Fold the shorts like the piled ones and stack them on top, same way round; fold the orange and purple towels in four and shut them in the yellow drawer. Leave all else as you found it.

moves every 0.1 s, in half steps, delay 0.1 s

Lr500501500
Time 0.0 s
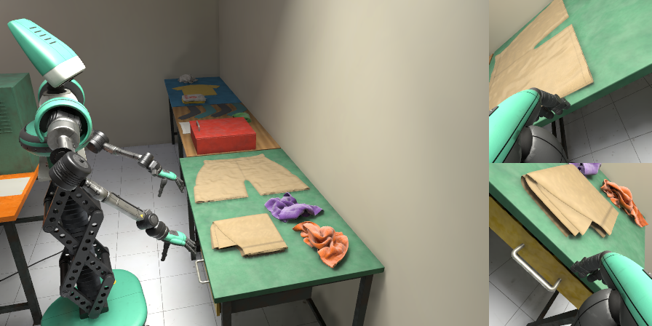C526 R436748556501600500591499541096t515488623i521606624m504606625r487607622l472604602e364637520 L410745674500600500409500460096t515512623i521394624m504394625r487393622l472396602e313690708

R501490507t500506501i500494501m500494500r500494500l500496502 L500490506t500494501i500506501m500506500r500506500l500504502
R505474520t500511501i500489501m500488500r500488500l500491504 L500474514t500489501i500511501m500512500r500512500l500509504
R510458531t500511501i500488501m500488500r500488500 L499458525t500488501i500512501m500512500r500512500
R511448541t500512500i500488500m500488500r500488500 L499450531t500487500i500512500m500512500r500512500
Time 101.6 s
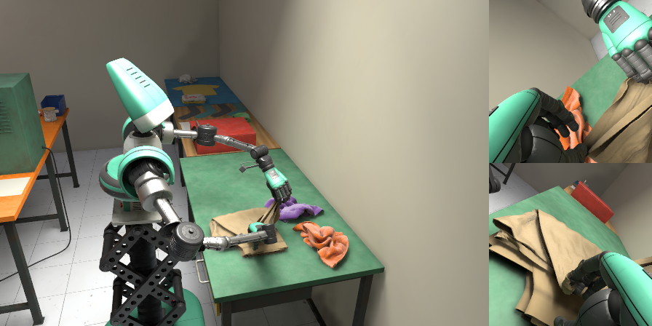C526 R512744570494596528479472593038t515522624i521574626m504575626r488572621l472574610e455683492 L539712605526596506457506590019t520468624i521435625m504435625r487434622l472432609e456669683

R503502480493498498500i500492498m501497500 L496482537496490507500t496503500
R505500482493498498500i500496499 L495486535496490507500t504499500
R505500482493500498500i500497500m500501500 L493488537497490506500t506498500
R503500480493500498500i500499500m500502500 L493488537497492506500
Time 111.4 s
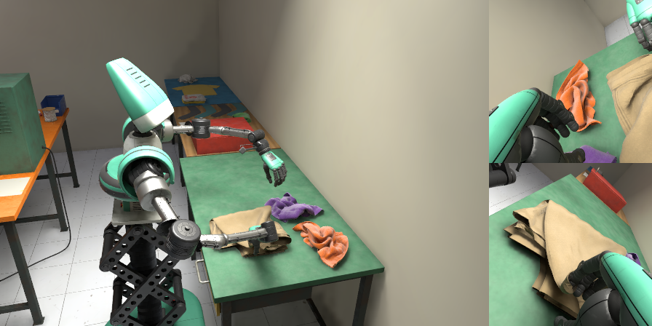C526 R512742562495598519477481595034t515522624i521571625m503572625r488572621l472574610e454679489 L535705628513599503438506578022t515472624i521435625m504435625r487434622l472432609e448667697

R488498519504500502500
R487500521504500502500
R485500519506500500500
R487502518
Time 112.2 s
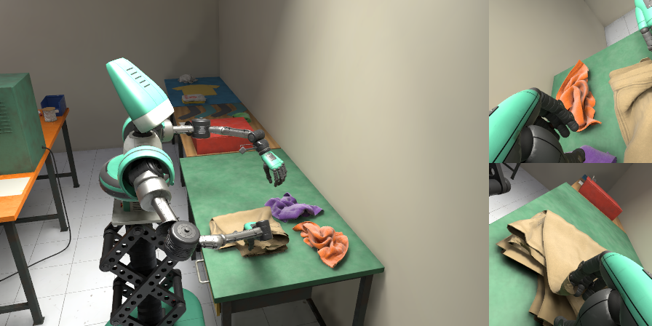C526 R507743569494597523477476594034t515522624i520571625m504572625r488572621l472574610e453680489 L535705628513599503438506578022t515472624i521435625m504435625r487434622l472432609e448667697

hold
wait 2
Rt499495500i500504500m500497500r500497500l500498500
Rt498485500i500511500m499493501r498493501l499490500
Ri500511500m500486495r499486496l500487499
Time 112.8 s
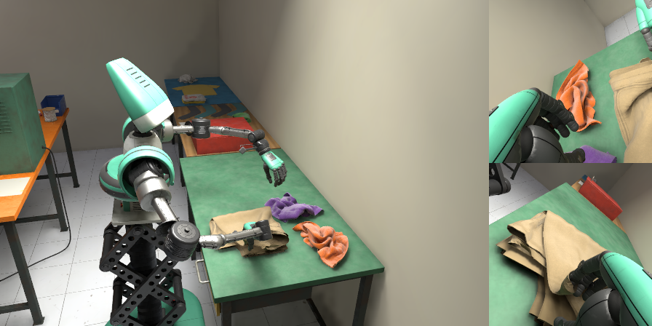C526 R507743569494597523477476594040t514517624i521575625m504569625r487569621l472571610e453680489 L535705628513599503438506578022t515472624i521435625m504435625r487434622l472432609e448667697

Rm501486494r500486495l501487498
Rm501487494r502487495l503488497
Rm501488493r502487494l504489496
Rm501488492r502488493l504489496
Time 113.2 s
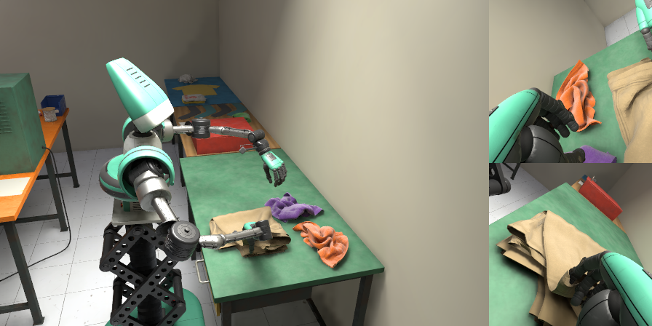C526 R507743569494597523477476594044t513507624i521583625m505550616r489550614l475553606e453680489 L535705628513599503438506578022t515472624i521435625m504435625r487434622l472432609e448667697

Rm501488491r501488492l504490495
Rm500489491r501489492l504490494
Rm500490490r501490491l504490493
Rm500492491r501490491l504491493
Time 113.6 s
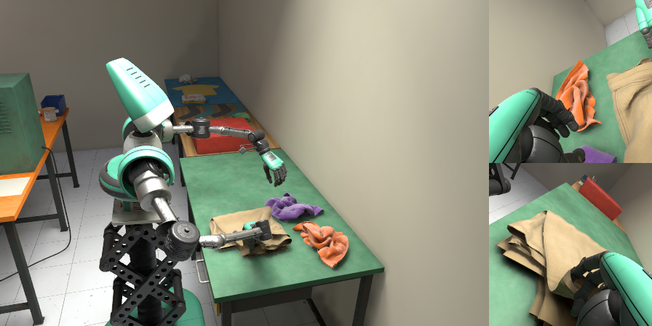C526 R507743569494597523477476594038t513507624i521583625m505537606r490537605l479541600e453680489 L535705628513599503438506578022t515472624i521435625m504435625r487434622l472432609e448667697

Rm500495492r501493491l503494494
Rm500498494r501496493l503496495
Rm500499495r501498494l503498496
Rm500500495r500499495l502499496
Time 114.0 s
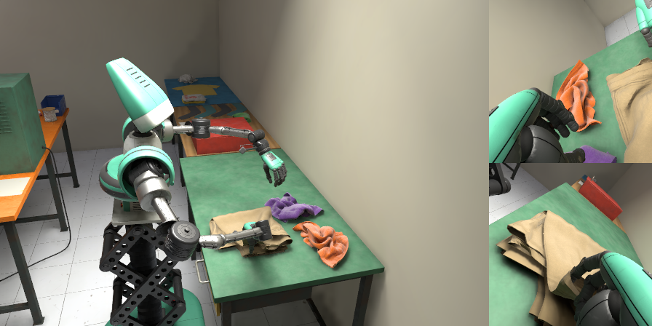C526 R507743569494597523477476594036t513507624i521583625m505532596r491530594l480534592e453680489 L535705628513599503438506578022t515472624i521435625m504435625r487434622l472432609e448667697

Rm500500495r500499495l502499496
Rm500500495r500500495l502499496
Rm500500495r500500496l502499496
R500498500m500500495r500500496l502499496
R500492497m500501496r500501496l502499496
R502484493r500501496l502500496
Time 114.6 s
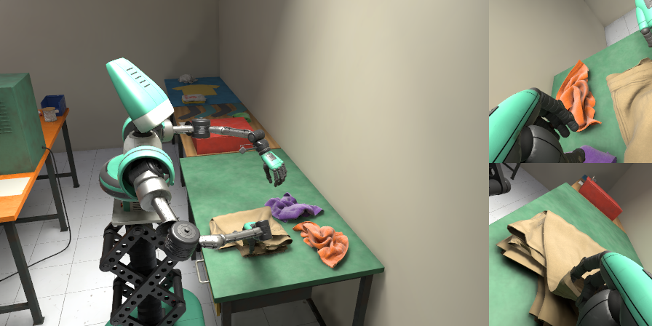C526 R507743569494597523477476594036t513507624i521583625m505533588r491529587l480533586e453680489 L535705628513599503438506578022t515472624i521435625m504435625r487434622l472432609e448667697

R502476490r500501496l502500496
R503472489l502500496
R503470486l502500496
R503472483l502500496
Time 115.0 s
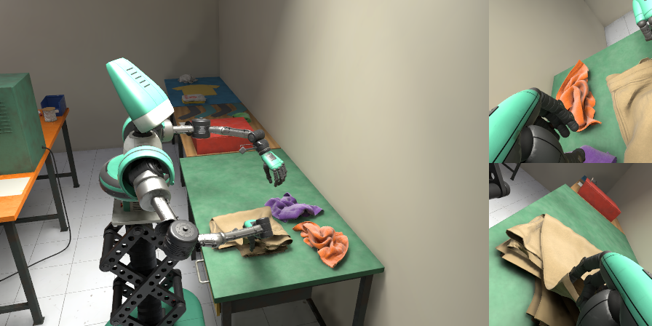C526 R507737566494597523477476594036t513507624i521583625m505533587r492530582l481533582e452677487 L535705628513599503438506578022t515472624i521435625m504435625r487434622l472432609e448667697

R502472484497500500500l502500496
R505472485l502500496
R505472485497500500500
R503472483497500500500
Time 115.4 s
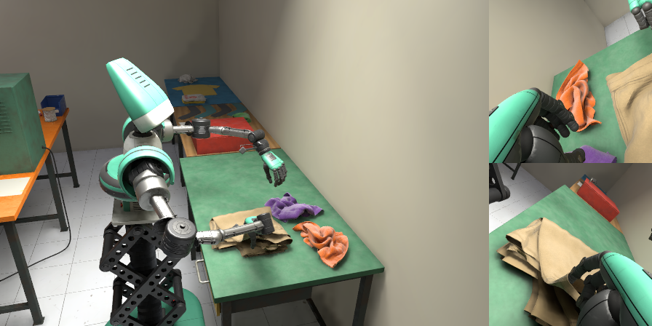C526 R508731563495597522477478595036t513507624i521583625m505533587r492530582l481532578e451674486 L535705628513599503438506578022t515472624i521435625m504435625r487434622l472432609e448667697

R503472480497500500500
R503474480497500500500
R505476482496500498500
R506476480
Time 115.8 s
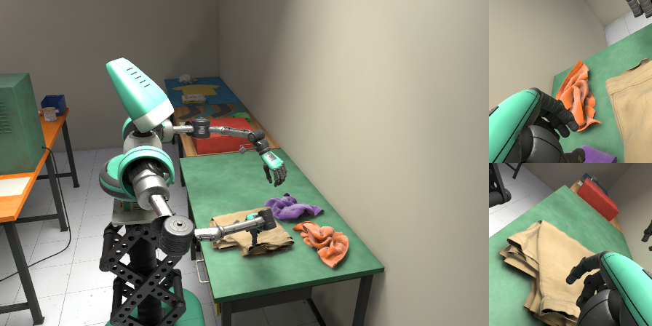C526 R509726559495598520477480595036t513507624i521583625m505533587r492530582l481532577e450671484 L535705628513599503438506578022t515472624i521435625m504435625r487434622l472432609e448667697

R505474479497500500500
R505476479497500500500
R503482483
R502488487
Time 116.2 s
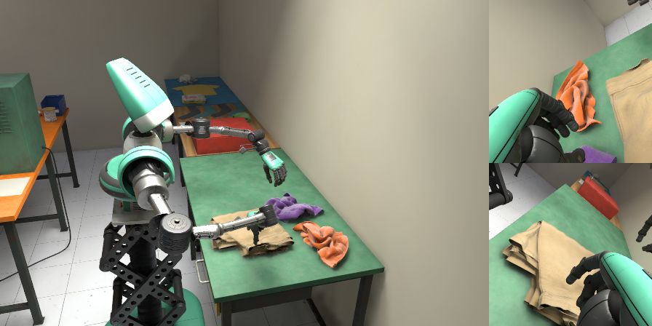C526 R510721554496598517477482596036t513507624i521583625m505533587r492530582l481532577e449669483 L535705628513599503438506578022t515472624i521435625m504435625r487434622l472432609e448667697

R502492493
hold
hold
hold
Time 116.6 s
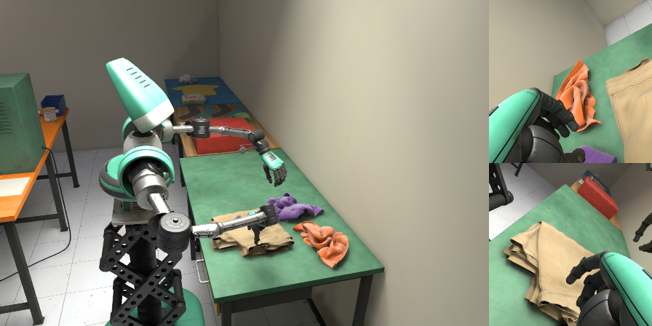C526 R511720553496598517477482596036t513507624i521583625m505533587r492530582l481532577e449669483 L535705628513599503438506578022t515472624i521435625m504435625r487434622l472432609e448667697

R504500502499508501500t502506500i500495500m499533536r496533536l495524528
R510500502498516504500t502512500m499540539r496544540l491543532 L499500501500500503500
R514502500500524508500t502512500i500495500 L499502501
R518504499500530511500t501504500i500495500 L499504501500500503500
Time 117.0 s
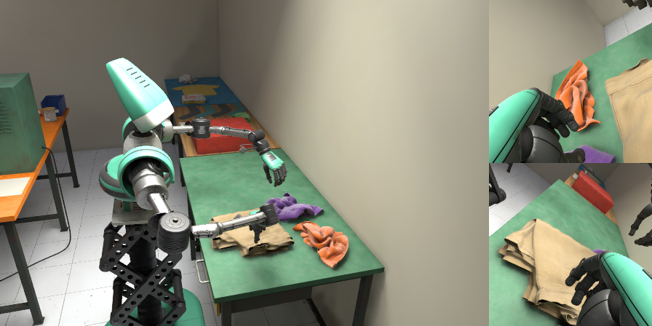C526 R513720553494598517488482598042t515516624i521578625m504569624r488569621l473569609e449669483 L535705629512599503438505578022t515472624i521435625m504435625r487434622l472432609e449667697

R520504501500534511500t500502500i500495500r500505501 L499508501498500504500
R518506502500534511500t500499500i500499500l500502500 L497510500498500504500
R518508502500532511500t500506499i500497499m500499499 L497512500498500504500
R518508502501532510500t500503500i500499500m499500500 L497514500
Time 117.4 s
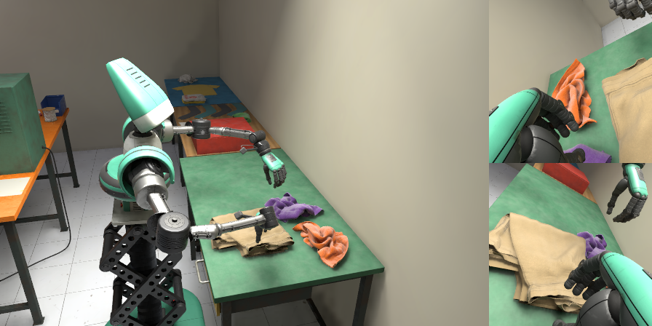C526 R516721554490598519514482597040t515518624i521574625m504573625r488574622l472576609e448668483 L534707629509600502438504578022t515472624i521435625m504435625r487434622l472432609e449668697

R517508503500534508500 L497516500500500503500
R517510503498534510500m500501500 L497518500498500504500
R514510503500532511500 L496520501498500504500
R514512503500532511500 L496522501498500504500
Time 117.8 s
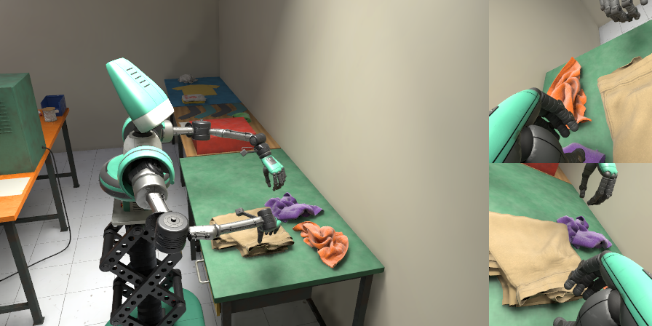C526 R520723554487597522539485591038t515521624i521573625m504573625r488574622l472576609e447668482 L534711629506600501438503578022t515472624i521435625m504435625r487434622l472432609e449670696

R514514503500532511500 L496524501
R514514503498532510500 L496524498500500503500
R513514505500534508500 L494526500498500504500
R513514505501534510500e501488499 L494526500498500504500
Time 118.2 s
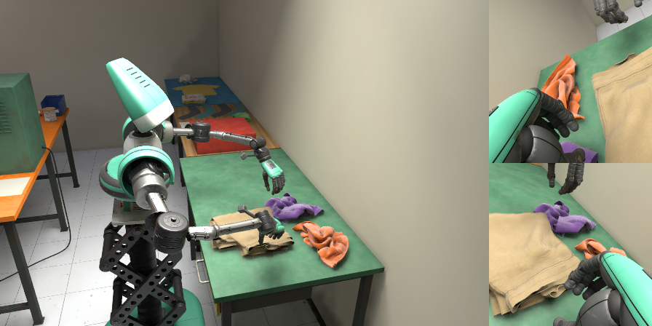C526 R523726555485596525561489579038t515521624i521573625m504573625r488574622l472576609e446667482 L532717629504600500438502578022t515472624i521435625m504435625r487434622l472432609e448672696

R513516505500532511500e503494500 L496526501500500503500
R513514505498532510500 L496528501500500503500
R510518505500532511500 L494530500498500504500
R511516503501532510500 L494530500498500504500
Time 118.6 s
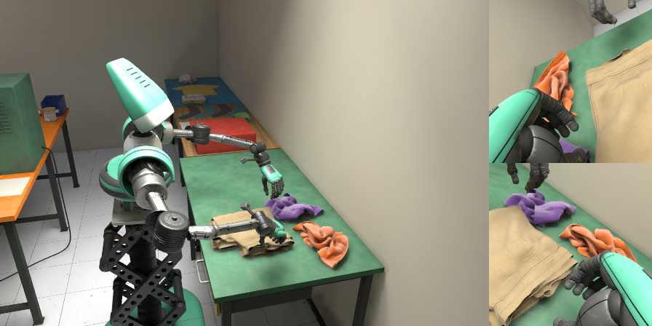C526 R526730556483594530580496559038t515521624i521573625m504573625r488574622l472576609e447667482 L531723629500600499438501578022t515472624i521435625m504435625r487434622l472432609e448675696

R508518509503530509500 L494532500
R507522510503528506500 L493536501e496508501
R504528513504526504500 L490542501
R502532517504526504500 L490548501
